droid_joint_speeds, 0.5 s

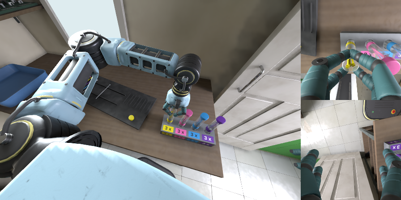R joints 24 125 -18 126 -58 80 110, 327 -386 250, 0 0 -100, 0 100 0, 112, tips 19 -66 131, 19 66 131, -19 66 131, -19 -66 131. L joints 99 29 -93 115 -83 87 7, 374 40 170, 0 0 -100, 20 -98 0, 0, tips 19 2 130, 19 -5 129, -19 -12 131, -19 11 130. Torso joints 655. Base. Head 26 53. Camera 119 31 566, 53 26 -80, 44 -90 0

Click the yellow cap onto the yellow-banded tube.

[0.00, 0.00, 0.00, 0.00, 0.00, 0.00, 0.00, 0.00, 0.000, 0.000, 0.000, 0.000, 0.000, 0.000, 0.000, 0.000, 0.000, 0.000, 0.000, 0.000, 0.08, 0.00, 0.10, -0.03, 0.12, 0.10, -0.02, 1.00, 0.000, 0.000, 0.000, 0.000, 0.000, 0.000, 0.000, 0.000, 0.000, 0.000, 0.000, 0.000, 0.000, 0.000, 0.000, 0.000, 0.00, 0.00]
